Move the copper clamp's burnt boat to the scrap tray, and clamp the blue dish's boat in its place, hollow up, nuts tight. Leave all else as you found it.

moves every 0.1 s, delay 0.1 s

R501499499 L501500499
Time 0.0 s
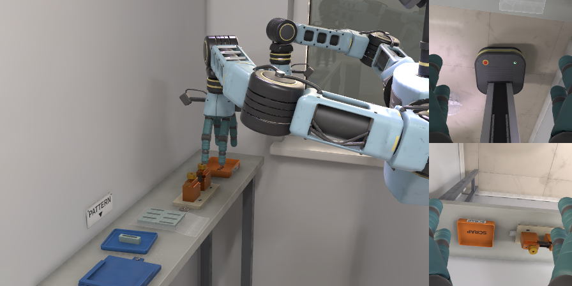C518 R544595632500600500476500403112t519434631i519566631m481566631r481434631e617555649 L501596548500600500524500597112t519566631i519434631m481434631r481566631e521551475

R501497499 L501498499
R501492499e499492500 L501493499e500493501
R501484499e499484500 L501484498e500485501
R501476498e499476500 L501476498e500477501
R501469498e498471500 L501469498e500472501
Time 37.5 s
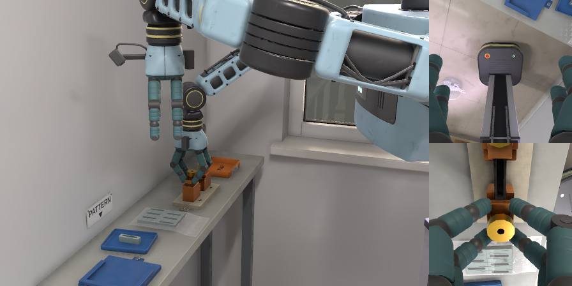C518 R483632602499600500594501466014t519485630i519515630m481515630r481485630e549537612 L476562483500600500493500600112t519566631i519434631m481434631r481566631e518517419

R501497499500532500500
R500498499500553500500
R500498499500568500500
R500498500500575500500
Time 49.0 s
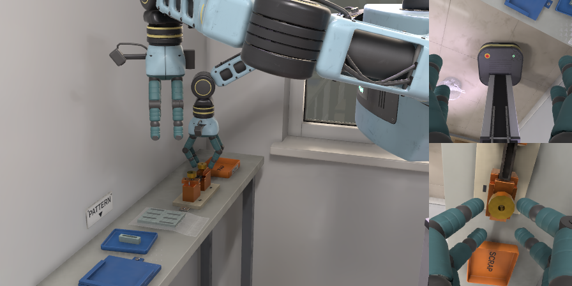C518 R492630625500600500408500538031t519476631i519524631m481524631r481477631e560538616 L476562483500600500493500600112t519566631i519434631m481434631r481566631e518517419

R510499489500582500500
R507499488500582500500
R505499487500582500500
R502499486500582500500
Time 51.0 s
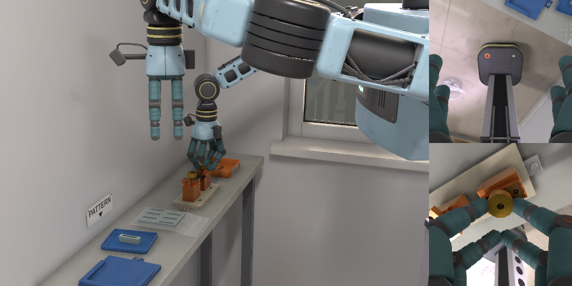C518 R494630618500600500558500581019t519482630i519517631m481506627r481494627e561537616 L476562483500600500493500600112t519566631i519434631m481434631r481566631e518517419

R503498512500418500500t500515494i500476489m500489494r500511494
R500498512500418500500t500517493i500474487m500486492r500514492
R497498511500418500500t500519492i500471485m500484491r500516491
R494498510500418501500i500470484m500483490r500517490
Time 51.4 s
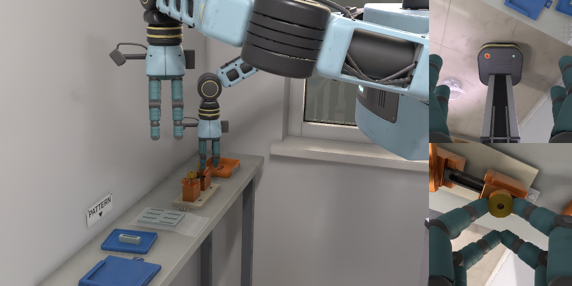C518 R495630623500600500463500593018t519483630i519517630m481505627r481495626e562537616 L476562483500600500493500600112t519566631i519434631m481434631r481566631e518517419

R492498508500417501500
R490498506500417501500e487503497
R489498503500418500500e486503496
R488498500500418500500e485500496
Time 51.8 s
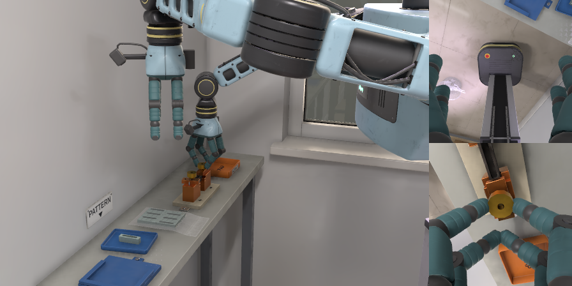C518 R492630625500600499408500539018t519483630i519517630m481505627r481495626e559538616 L476562483500600500493500600112t519566631i519434631m481434631r481566631e518517419

R488498497500418500500
R489498494500418500500
R490498491500418500500
R492498489500418500500
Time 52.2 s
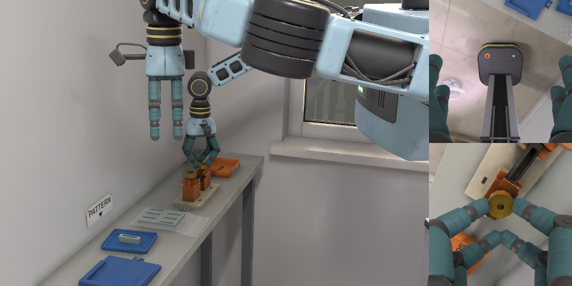C518 R488630625500600499412500453018t519483630i519517630m481505627r481495626e555539615 L476562483500600500493500600112t519566631i519434631m481434631r481566631e518517419

R494498487500417501500
R497498485500417501500
R500498485500418500500
R503498485500418500500
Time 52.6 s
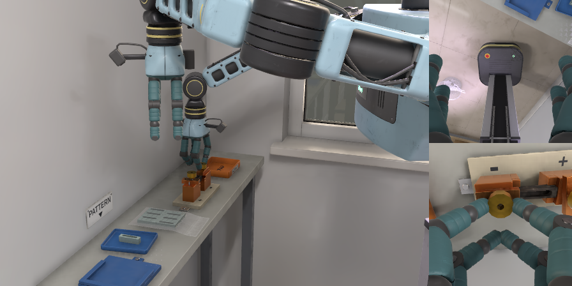C518 R485630622500600500482500402018t519483630i519517630m481505627r481495626e554539614 L476562483500600500493500600112t519566631i519434631m481434631r481566631e518517419

R506498486500418500500
R509498487500418500500
R511498489500418500500t500510497i500484494m500492496r500508496
R513498491500418500500t499500500i500499500m500501500r500500501
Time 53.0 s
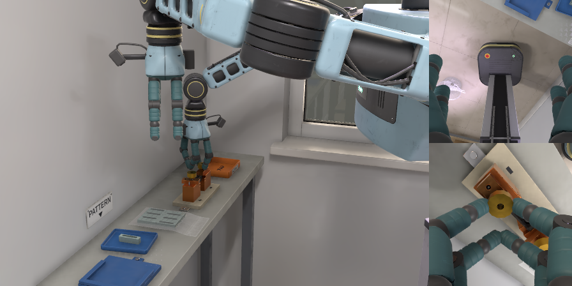C518 R487630617500600500573500432018t519483630i519517630m481506627r481495626e555539615 L476562483500600500493500600112t519566631i519434631m481434631r481566631e518517419

R510498495500445500500t500498500i500502500m500502500r500498500
R503499499500492500500t500496500i500504500m500504500r500496500e498497500
R496499502500538500500t500495499i500506499m500510501r500490501
R492499505500566500500t500495500i500505500m500512503r500488503
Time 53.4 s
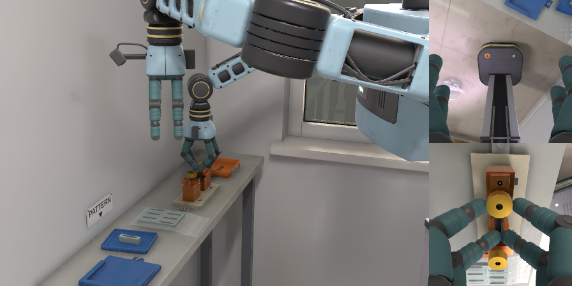C518 R489630616500600500593500464025t518479631i519520631m481509627r481492627e556539615 L476562483500600500493500600112t519566631i519434631m481434631r481566631e518517419

R491499508501578500500t500498500i500503500m500511503r500488503
R493499510501581500500t500500501m500508503r500491503
R496499511500582500500
R499499512500582500500m500503501
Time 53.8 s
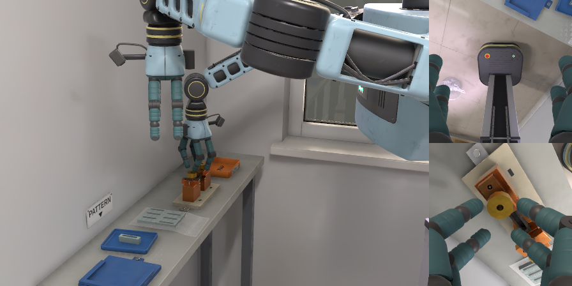C518 R486630619501600500537500407032t518476631i519524631m481521630r481479630e554539614 L476562483500600500493500600112t519566631i519434631m481434631r481566631e518517419

R502499512500582500500m500502500r500498500
R505499511500582500500
R508499510500582500500m500501500r500499500e502497502
R510498509501582500500e503495502
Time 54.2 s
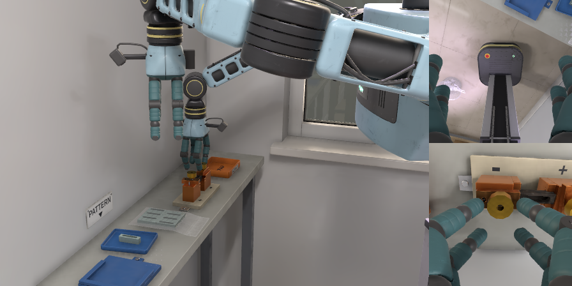C518 R486630623500600499451500413031t518476631i519524631m481523631r481477631e554540614 L476562483500600500493500600112t519566631i519434631m481434631r481566631e518517419

R512498507501581500500
R513498504500581500500
R514499501500582500500
R514499498500582500500
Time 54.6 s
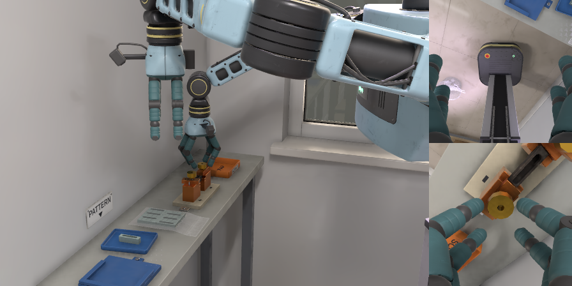C518 R490630626500600500401500484031t518476631i519524631m481524631r481476631e557538615 L476562483500600500493500600112t519566631i519434631m481434631r481566631e518517419

R514499495500582500500
R513499493500582500500
R511499490500582500500
R509499489500582500500
